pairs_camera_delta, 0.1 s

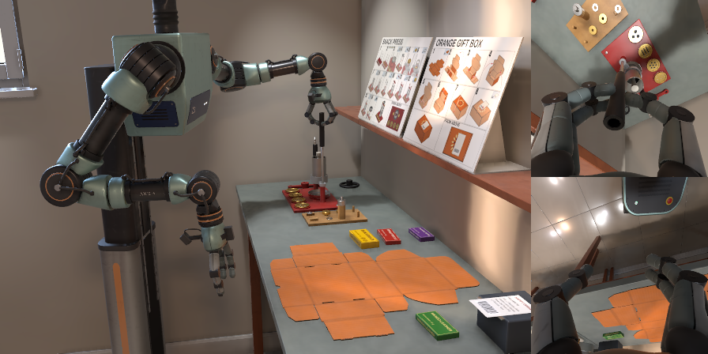R -100 248 1312, 18 96 23, 12 -26 96, 74, tips 0 -46 145, 12 45 147, -12 45 147. L 209 -191 2049, 9 97 22, -84 -5 54, 9, tips 0 13 129, 12 -13 131, -12 -12 130. Base. Camera 645, -4 -97 -25

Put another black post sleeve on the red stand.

R: position x=+0 y=+0 z=+0 rotation rx=+0.0 ry=+0.0 rz=+0.1 grip=+1 thumb thumb_x=+0 thumb_y=+0 thumb_z=+0 index index_x=+0 index_y=+0 index_z=+0 middle middle_x=+0 middle_y=+0 middle_z=+0 | L: position x=+1 y=+36 z=+9 rotation rx=-0.1 ry=+0.0 rz=+0.0 grip=-9 thumb thumb_x=+0 thumb_y=-5 thumb_z=-3 index index_x=+0 index_y=+6 index_z=-3 middle middle_x=+0 middle_y=+6 middle_z=-2 | base forward=+0 left=+0 turn_left=+0.0
